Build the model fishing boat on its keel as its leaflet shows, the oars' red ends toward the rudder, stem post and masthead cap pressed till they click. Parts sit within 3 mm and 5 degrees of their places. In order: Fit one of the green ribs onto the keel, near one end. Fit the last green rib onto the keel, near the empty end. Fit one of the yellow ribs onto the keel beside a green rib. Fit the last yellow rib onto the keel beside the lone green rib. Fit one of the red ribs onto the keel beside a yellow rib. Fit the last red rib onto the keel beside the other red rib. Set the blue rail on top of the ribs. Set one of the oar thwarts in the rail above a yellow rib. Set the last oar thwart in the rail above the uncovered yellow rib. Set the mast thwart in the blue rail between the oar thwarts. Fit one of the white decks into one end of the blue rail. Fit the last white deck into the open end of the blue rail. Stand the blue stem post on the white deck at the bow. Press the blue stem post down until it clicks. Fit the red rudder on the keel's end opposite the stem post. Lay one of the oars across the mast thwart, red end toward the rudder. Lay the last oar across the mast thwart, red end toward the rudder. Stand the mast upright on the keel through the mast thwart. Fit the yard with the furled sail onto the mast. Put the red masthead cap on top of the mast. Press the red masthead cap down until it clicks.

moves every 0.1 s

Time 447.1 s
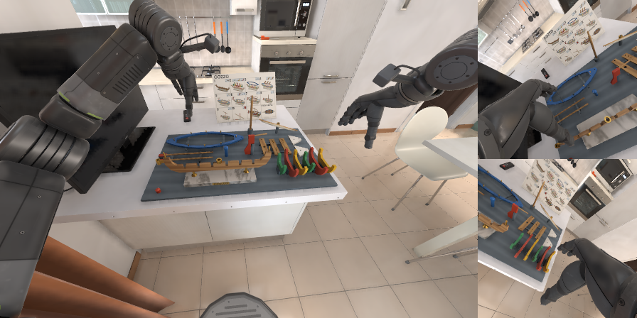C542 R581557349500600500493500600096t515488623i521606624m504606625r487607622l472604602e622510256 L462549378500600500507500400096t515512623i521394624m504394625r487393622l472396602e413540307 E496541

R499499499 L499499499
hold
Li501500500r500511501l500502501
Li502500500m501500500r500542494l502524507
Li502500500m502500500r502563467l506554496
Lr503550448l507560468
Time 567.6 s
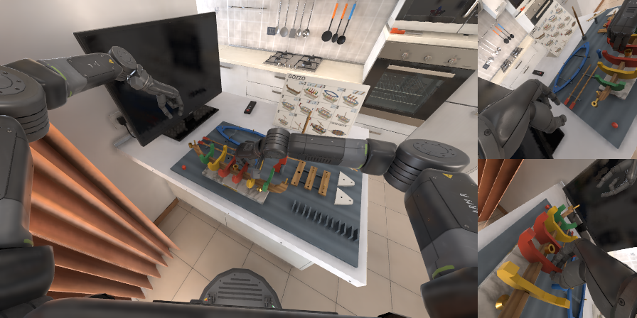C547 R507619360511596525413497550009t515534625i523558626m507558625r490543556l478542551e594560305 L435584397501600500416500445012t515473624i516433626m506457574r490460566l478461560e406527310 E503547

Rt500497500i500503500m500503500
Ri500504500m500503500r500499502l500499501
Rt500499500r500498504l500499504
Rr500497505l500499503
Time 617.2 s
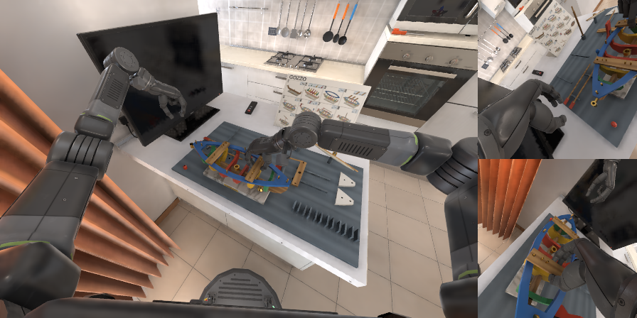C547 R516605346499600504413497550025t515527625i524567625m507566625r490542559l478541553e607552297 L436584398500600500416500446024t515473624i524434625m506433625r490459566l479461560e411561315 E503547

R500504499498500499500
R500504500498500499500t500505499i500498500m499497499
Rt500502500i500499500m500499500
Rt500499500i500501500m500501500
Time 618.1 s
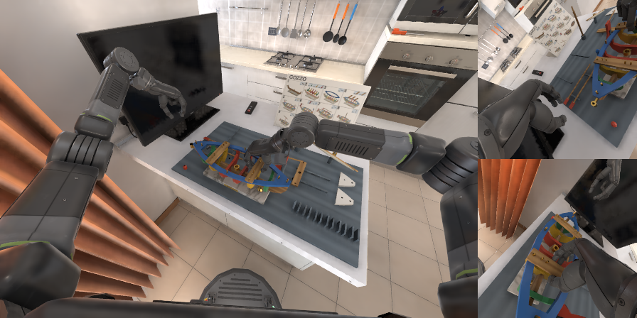C547 R516607346500600501413500550032t515524625i524570625m506570625r490542559l478541553e606553298 L436584398500600500416500446024t515473624i524434625m506433625r490459566l479461560e411561315 E503547

Rl501498503
hold
R500498498r500500502l501499503
R500492498
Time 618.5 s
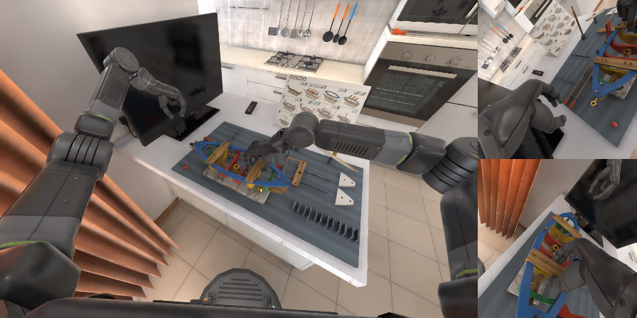C547 R516607346500600501413500550033t515523625i524571625m507571625r490542562l479539557e606553298 L436584398500600500416500446024t515473624i524434625m506433625r490459566l479461560e411561315 E503547

R501485499r500500502
R504474500r500500502l500500501e502486499
R508469502l500500501e504483498
R520475506
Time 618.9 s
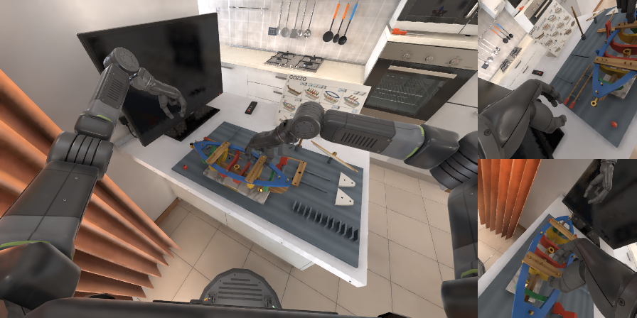C547 R517598347500600501413500550033t515522625i524571625m507571625r490542564l479538559e607548297 L436584398500600500416500446024t515473624i524434625m506433625r490459566l479461560e412561315 E503547

R533489511r500499501l500501501
R549502517499501500500
R560509521r500499501
R566513523r500499501
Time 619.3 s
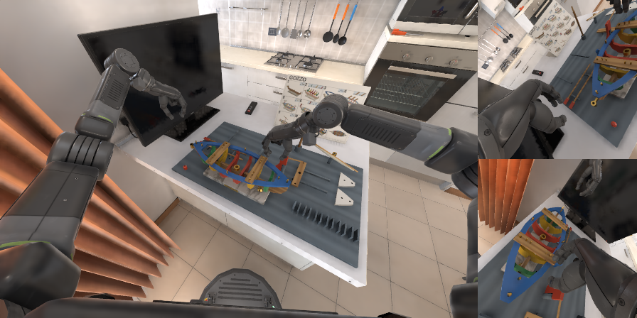C547 R535598353500600500414500551033t515522625i524571625m506571625r490541565l478539559e614550290 L436585398500600500416500446024t515473624i524434625m506433625r490459566l479461560e411561315 E503547

R565513523
R562512522e510507488
R556512521e506505492
R546515516
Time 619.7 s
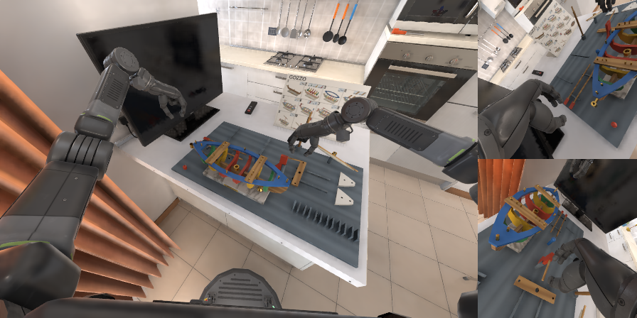C547 R560603362500600500414500551033t515522625i524571625m506571625r490540566l479539560e619553284 L435584398500600500416500446024t515473624i524434625m506433625r490459566l479461560e411561315 E503547

R532518511
R517530505
R507542502
R500549500
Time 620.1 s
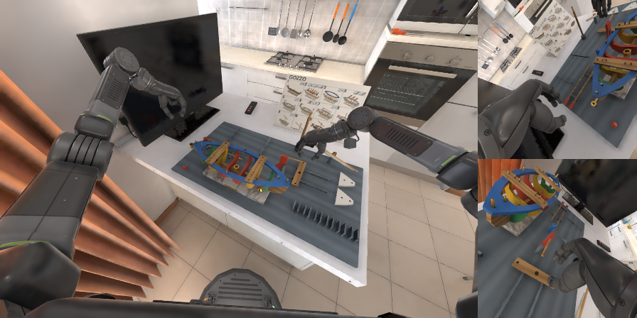C547 R569615366500600500414500551033t515522625i524571625m506571625r490540566l479539560e618559284 L436584398500600500416500446024t515473624i524434625m506433625r490459566l479461560e411561315 E503547

R499548499e493519504
R499538498e494514504
R500524499
R499511499
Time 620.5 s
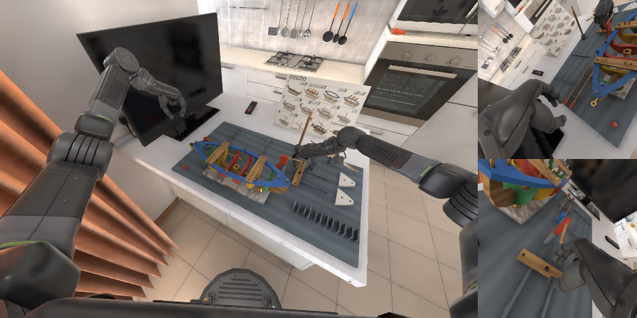C547 R569631365500600500414500551033t515522625i524571625m506571625r490540566l479539560e616565285 L436584398500600500416500446024t515473624i524434625m506433625r490459566l479461560e411561315 E503547

hold
hold
hold
hold
R499504498
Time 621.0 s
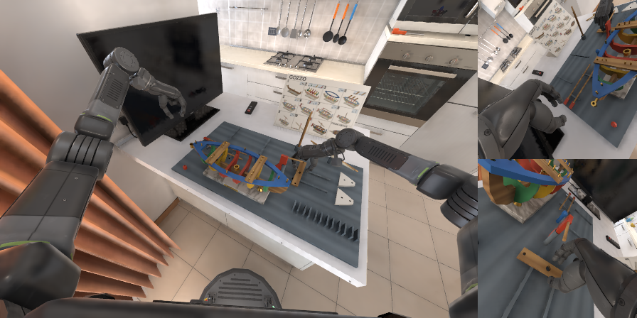C547 R569632366500600500414500551033t515522625i524571625m506571625r490540566l479539560e616566285 L435584398500600500416500446024t515473624i524434625m506433625r490459566l479461560e411561315 E503547

R499510498
R499514498
R499512499
R499508499
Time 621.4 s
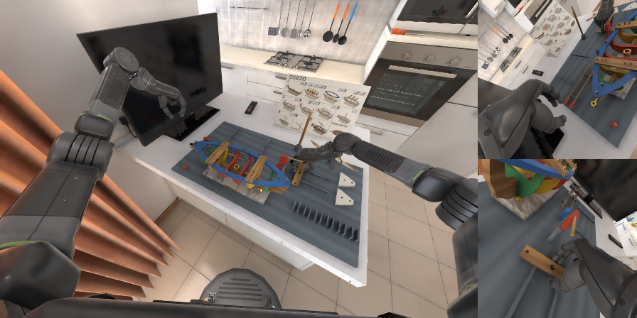C547 R569637365500600500414500551033t515522625i524571625m506571625r490540566l479539560e615568285 L436584398500600500416500446024t515473624i524434625m506433625r490459566l479461560e411561315 E503547

hold
hold
Rt500505499i500497500m500497500
Rt500507499i500495500m500495500
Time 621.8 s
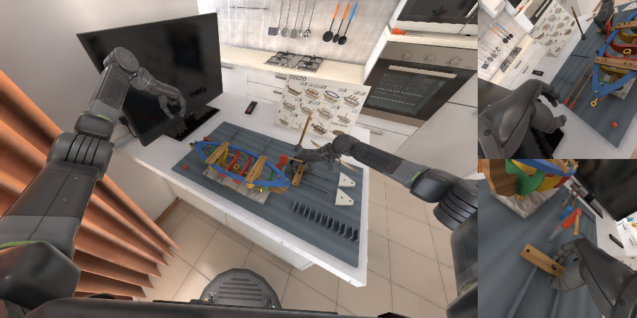C547 R569638365500600500414500551029t515525624i524569625m506569625r490540566l479539560e615569285 L436584398500600500416500446024t515473624i524434625m506433625r490459566l479461560e411561315 E503547

Ri500495500m500495500
Rt500501500i500495500m500495500
Rt501503499i500498499m500499499
R500499499t501506499i499498499m500498499r500500497l500500498
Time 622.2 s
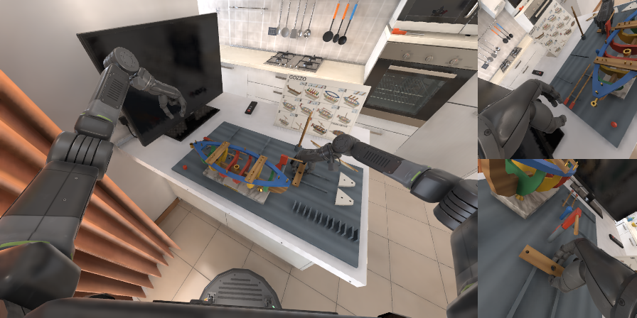C547 R569638365500600500414500551026t515526624i524566625m507567625r490540566l479539559e615569285 L436584398500600500416500446024t515473624i524434625m506433625r490459566l479461560e411561315 E503547

Ri499499499m500499499
Rt501507499i499497500m500497500r500500497l501500497
Rm500497499r500500497
Ri500496499l501501498
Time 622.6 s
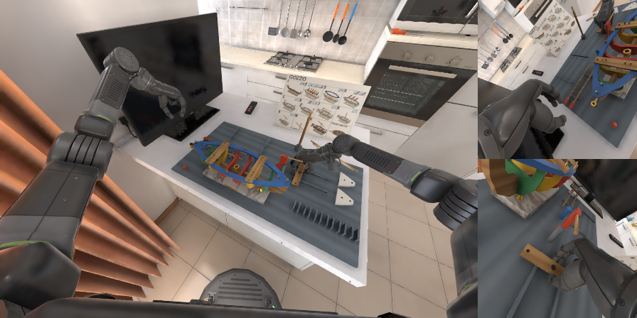C547 R569638365500600500414500551025t515527624i523567626m507567625r490540562l479539556e615569285 L436584398500600500416500446024t515473624i524434625m506433625r490459566l479461560e411561315 E503547

hold
Rt500506499r500501498l500501498
hold
R500498499
R500492499
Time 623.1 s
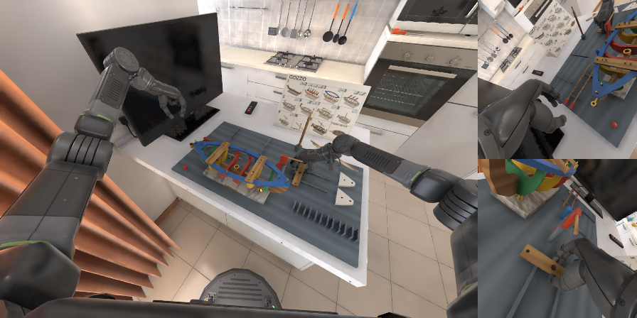C547 R569638365500600500414500551025t515527625i524566625m507566625r490541560l479541554e615569285 L436584398500600500416500446024t515473624i524434625m506433625r490459566l479461560e411561315 E503547

R502486498500499501500
R508480494
R515476490
R517468490
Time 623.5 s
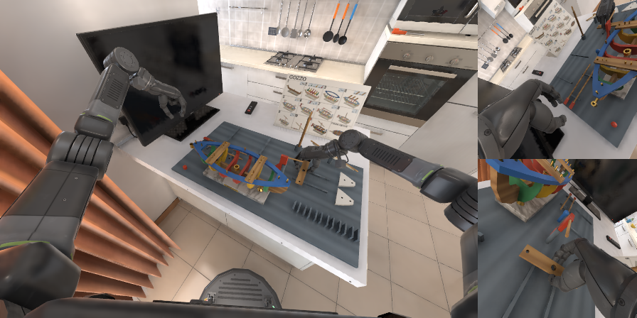C547 R572631363500600500413500550025t515527625i524566625m507566625r490541560l479541554e618566282 L436584398500600500416500446024t515473624i524434625m506433625r490459566l479461560e411561315 E503547

R513460492e511481491
R506451495e508478495
R500448498e505479497
R493455499e501483502
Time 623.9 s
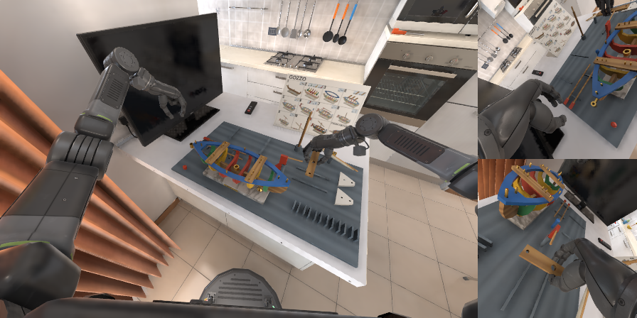C547 R575613362499600500413499550025t515527625i524566625m507566625r490541560l479541554e622558279 L435584398500600500416500446024t515473624i524434625m506433625r490459566l479461560e411561315 E503547

R485467498
R470479497
R456486497
R441489496
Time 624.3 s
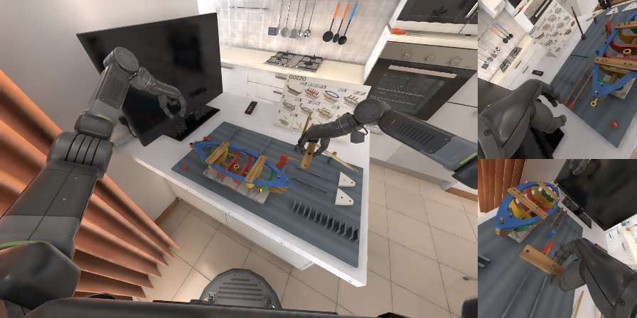C547 R564603361499600500413500550025t515527625i524566625m507566625r490541560l479541554e620554282 L436584398500600500416500446024t515473624i524434625m506433625r490459566l479461560e411561315 E503547

R433489495e481493524
R428488494e476491528
R429489494e471490530
R429489494e466491532
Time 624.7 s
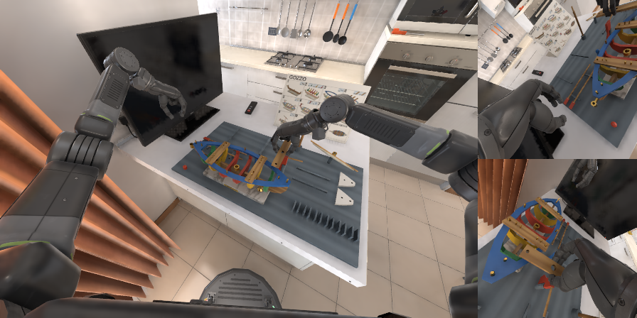C547 R537600360500600500413500550025t515527625i524566625m507566625r490541560l479541554e612551293 L436585398500600500416500446024t515473624i524434625m506433625r490459566l479461560e411561315 E503547

R430488495e463491531
R433490495e460492530
R436490495e458491527
R448500495
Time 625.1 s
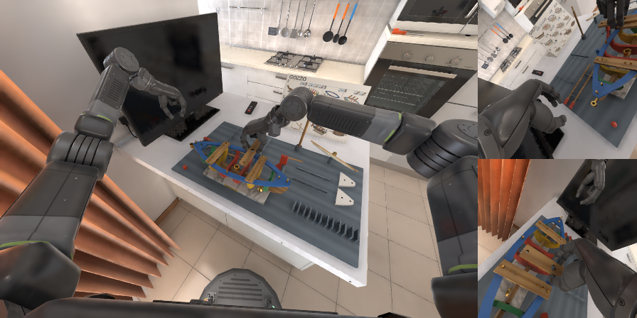C547 R509595358500600500413500550025t515527625i524566625m507566625r490541560l479541554e596547305 L436584398500600500416500446024t515473624i524434625m506433625r490459566l479461560e411561315 E503547

R463511496
R479517497
R491515498
R499509499
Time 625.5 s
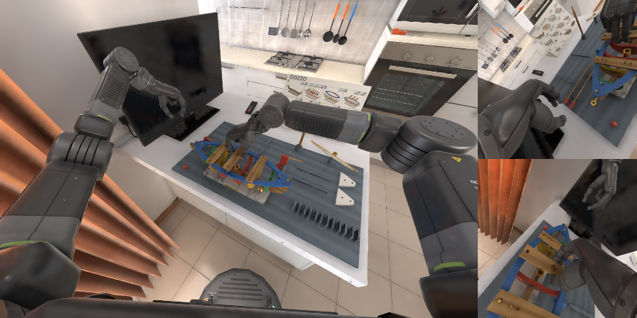C547 R498601358500600500413500550025t515527625i524566625m507566625r490541560l479541554e588549309 L436584398500600500416500446024t515473624i524434625m506433625r490459566l479461560e412561315 E503547

hold
R501499499
hold
hold
R501501499500501499500
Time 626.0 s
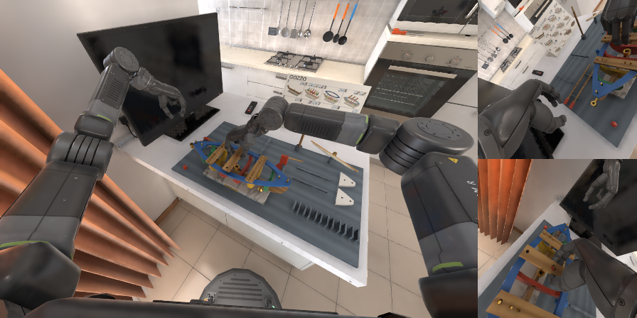C547 R498602358500600500413500550025t515527625i524566625m507566625r490541560l479541554e588550309 L436584398500600500416500446024t515473624i524434625m506433625r490459566l479461560e412561315 E503547

R501503499500502497500i500498500r499501499
R500504499
R500504499500501499500
R501504499
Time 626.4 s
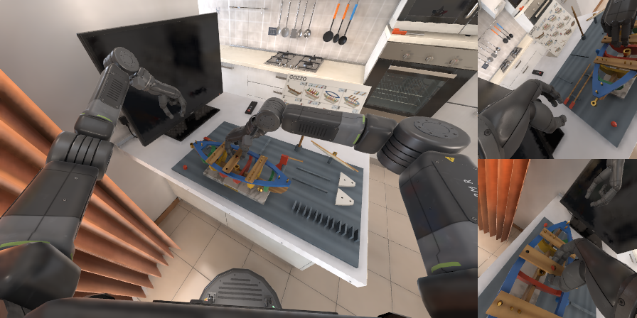C547 R498604358502600500414502552025t515527625i524567626m507567625r490541559l479541554e587550309 L436584398500600500416500446024t515473624i524434625m506433625r490459566l479461560e412561315 E503547

R501503499
hold
hold
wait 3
R501497499
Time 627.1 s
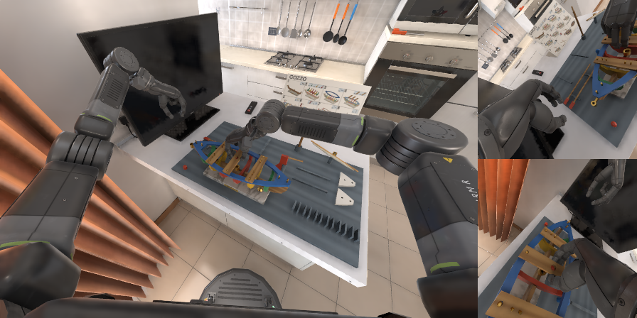C547 R498605358502600500415502552025t515527625i524566626m507567625r490541559l479541554e587550309 L436584398500600500416500446024t515473624i524434625m506433625r490459566l479461560e412561315 E503547

R501495499
R501493499
R501492498
hold
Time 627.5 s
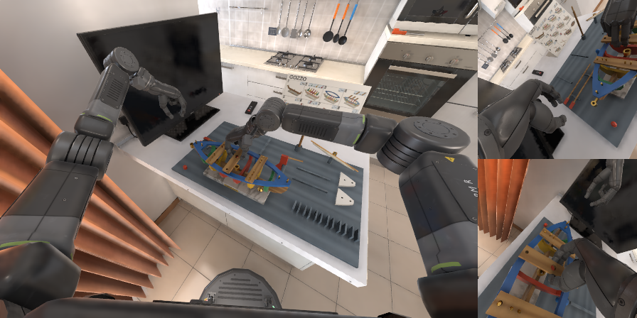C547 R498603358502600500415502552025t515527625i524567626m507567625r490541559l479541554e587549309 L436584398500600500416500446024t515473624i524434625m506433625r490459566l479461560e412561315 E503547

Rt501507498
R501499499
hold
hold
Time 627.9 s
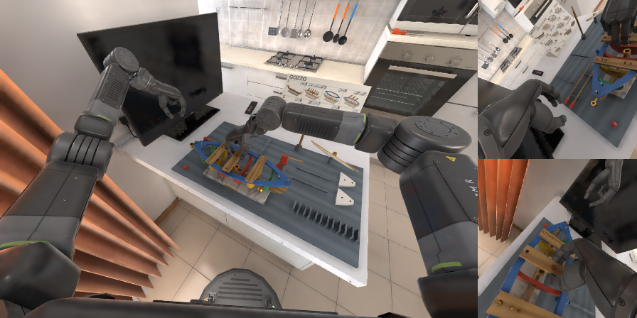C547 R498602358502600500415502552025t515527624i524567626m507567625r490541559l479541554e587549309 L436584398500600500416500446024t515473624i524434625m506433625r490459566l479461560e412561315 E503547

R501500499499500502500
R502501499498500503500
R502503499499500503500
R502504499499499502500
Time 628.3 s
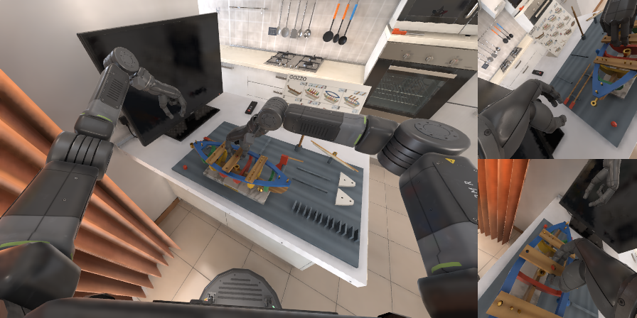C547 R498603358499600498414501552025t515527624i524567626m507567625r490541559l479541554e588551309 L436584398500600500416500446024t515473624i524434625m506433625r490459566l479461560e412561315 E503547

R501504499
R501504499
hold
hold
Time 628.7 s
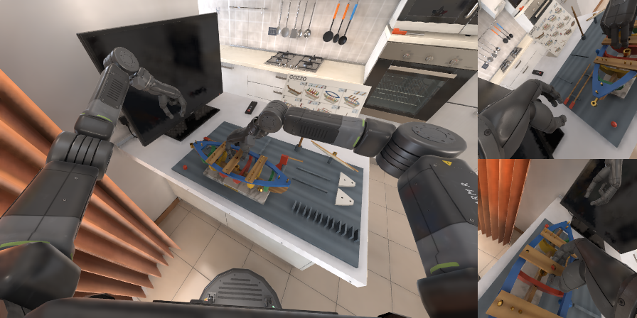C547 R498605358499600497414500551025t515527624i524567626m507567625r490541559l479541554e588552309 L436584398500600500416500446024t515473624i524434625m506433625r490459566l479461560e412561315 E503547

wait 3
R501501499t501509498i499495499l500500499
R501503499501500501500m499496499r500501498l500500498
R501504499l500501498
R501504498t501507498i500497499m500497499
